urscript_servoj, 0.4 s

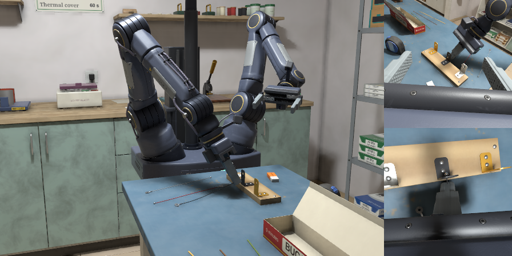R joints -8 33 7 109 -8 21 108, 489 -40 34, 28 41 -87, 96 -8 27, 0. L joints 16 -14 -3 142 80 49 51, 362 143 211, 66 -70 -27, -72 -70 5, 110. Torso joints 433. Camera 1432 -475 394, -93 30 -20, 31 95 -1
servoj([-0.1411, 0.5804, 0.1226, 1.9047, -0.1336, 0.3641, 1.8927]) # right
rq_move(255) # right
servoj([0.2812, -0.2478, -0.0500, 2.4801, 1.4012, 0.8519, 0.8935]) # left
rq_move(0) # left
set_torso([0.433])

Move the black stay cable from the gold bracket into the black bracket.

servoj([-0.1503, 0.5803, 0.1140, 1.9077, -0.1334, 0.3588, 1.9040]) # right
rq_move(172) # right
